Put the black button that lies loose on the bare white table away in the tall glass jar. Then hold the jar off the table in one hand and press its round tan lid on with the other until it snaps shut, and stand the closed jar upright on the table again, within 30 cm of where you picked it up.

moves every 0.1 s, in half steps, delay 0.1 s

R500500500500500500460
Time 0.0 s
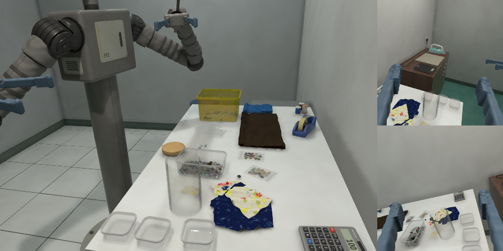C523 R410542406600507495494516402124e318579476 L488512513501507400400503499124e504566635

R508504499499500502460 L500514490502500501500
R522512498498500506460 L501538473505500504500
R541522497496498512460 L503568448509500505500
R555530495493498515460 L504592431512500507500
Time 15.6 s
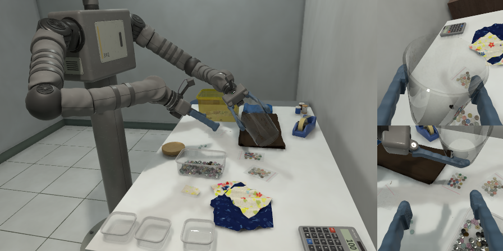C523 R513603499573561531539500408107e399555431 L556600494537539416415551487101e502572625

R373560547500476500500 L429508540488490544500
R373562547500474500500 L429508540488490544500e473520550
R373562547500474500500 L429510540488492544500
R377560545502476501500 L429510540488492544500
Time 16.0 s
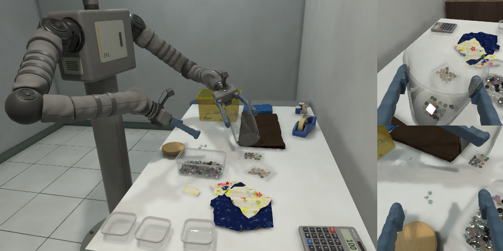C523 R492613507568561540551500414124e386556429 L545601501532543416406527479101e497577633

R391552540502478501500e432514505 L433510539489492542500
R411542534502484501500e440520508 L440506534490492535500
R444526522500488500500e457518509 L458504523493494525500
R473514512500494500500e478510505
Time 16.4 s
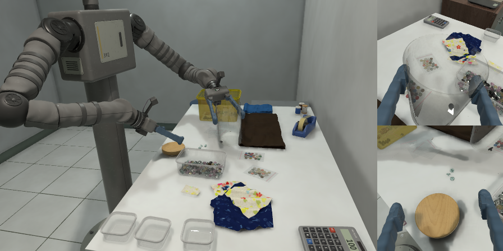C523 R474622514563561548561500421124e373559430 L533603507525545414404503473101e491581643

hold
hold
hold
hold
R511516509
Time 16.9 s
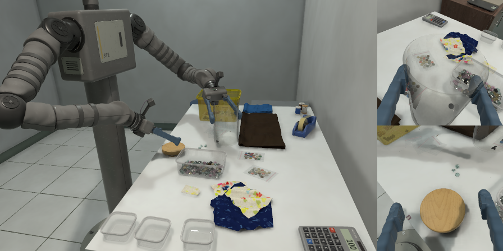C523 R473623514562561549562500421124e372560430 L532603508525545414404500472101e490581643

R521536519
R528556525e521558535
R527566524e514566540
R519560515e501556537
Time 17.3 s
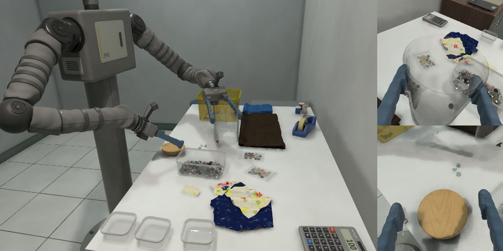C523 R477628517562561549562500421124e375564432 L532603508525545414404500472101e490581643

R509548508e496540527
R503530503e495524516
hold
hold
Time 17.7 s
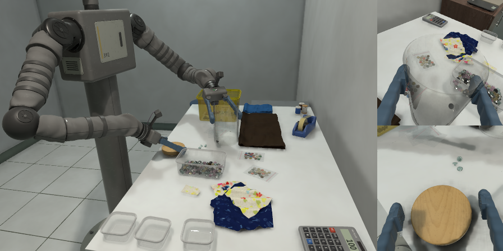C523 R478636519562561549562500421124e375571437 L532603508525545414404500473101e490581643

R500500500500500500460
R500500500500500500460
R500500500500500500460
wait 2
R500498500500500500460
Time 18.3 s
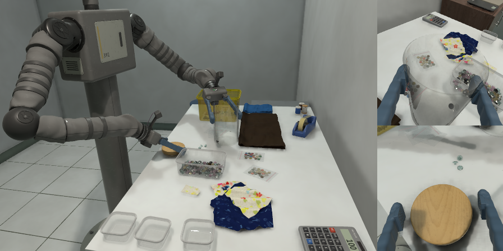C523 R478636519562561549562500421113e375572437 L532603508525545414404500473101e490581643

R500498500500500500490
R500498500500500500490
R500498500500500500490
R500486500
R500468500
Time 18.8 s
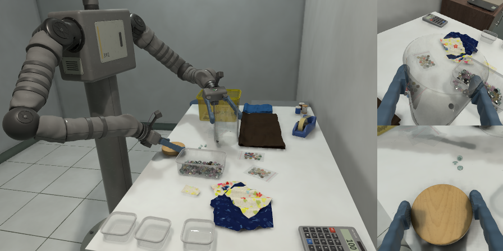C523 R478636519562561549562500421098e375572437 L532603508525545414404500473101e490581643

R500440500
R500422500
R498434499
R499460502
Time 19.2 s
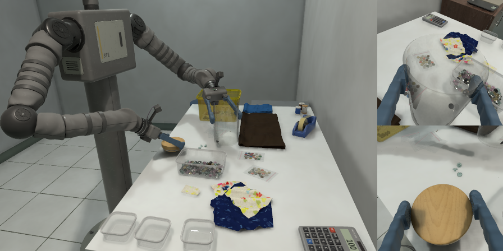C523 R478629518562561549562500421098e374569436 L532603508525545414404500473101e490581643

R500484500
hold
hold
hold
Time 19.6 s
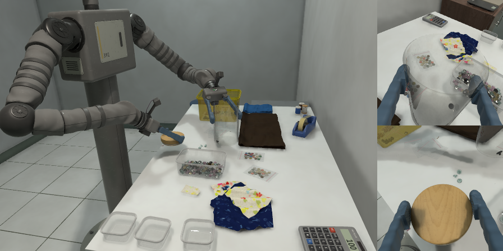C523 R478623518562561549562500421098e374568434 L532603508525545414404500473101e490581643

R515476494500504500500
R530452488500506500500
R551420482500510500500
R562402478500512500500e547474486
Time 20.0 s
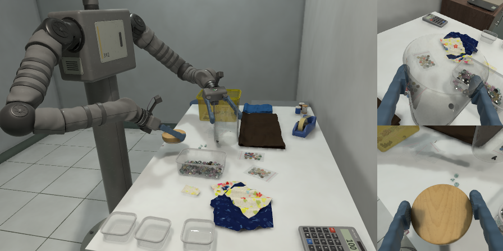C523 R481619517563561548560500420098e375567434 L532603508525545414404500472101e490581643

R568388475498514499500e557470487
R571384475498514499500
R571382475498516499500
R573384476500516500500
